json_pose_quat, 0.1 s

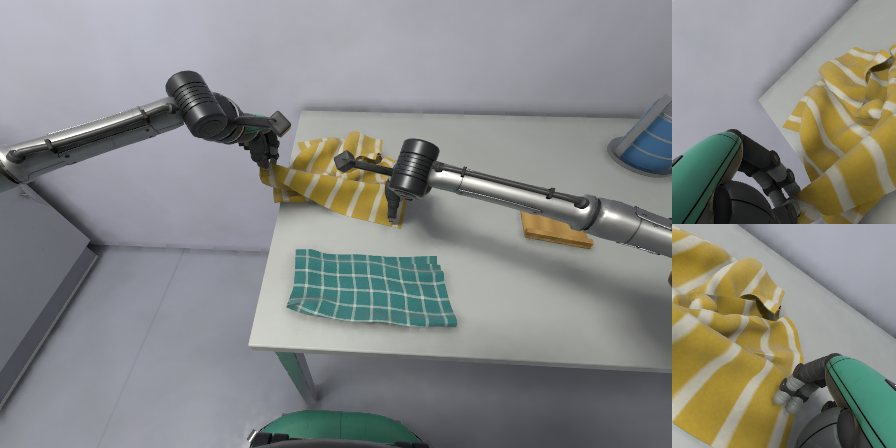R 540 -91 27, 1 0 -100, 97 -23 1, 43, tips 14 18 125, 24 76 125, 7 76 125, -10 40 66, -22 39 60. L 579 169 94, 5 0 -100, -98 17 -5, 0, tips 17 -42 122, 24 -56 125, 6 -54 124, -10 -43 56, -22 -42 51. Base. Head 3 46. Camera 125 4 489, 61 4 -79, 5 -100 -1
{"right": {"position": [0.540, -0.091, 0.027], "rotation": [0.004, 0.784, 0.620, 0.005], "gripper": 0.043, "thumb": [0.014, 0.018, 0.125], "index": [0.024, 0.076, 0.125], "middle": [0.007, 0.076, 0.125], "ring": [-0.010, 0.040, 0.066], "little": [-0.022, 0.039, 0.060]}, "left": {"position": [0.579, 0.169, 0.094], "rotation": [0.020, -0.643, 0.766, -0.016], "gripper": 0.000, "thumb": [0.017, -0.042, 0.122], "index": [0.024, -0.056, 0.125], "middle": [0.006, -0.054, 0.124], "ring": [-0.010, -0.043, 0.056], "little": [-0.022, -0.042, 0.051]}, "base": [0.000, 0.000, 0.000], "head": [0.053, 0.802]}

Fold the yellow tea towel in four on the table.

{"right": {"position": [0.540, -0.091, 0.014], "rotation": [0.004, 0.785, 0.619, 0.005], "gripper": 0.044, "little": [-0.022, 0.039, 0.059]}, "left": {"thumb": [0.017, -0.054, 0.117], "index": [0.022, -0.049, 0.122], "middle": [0.006, -0.048, 0.121], "little": [-0.021, -0.041, 0.051]}}
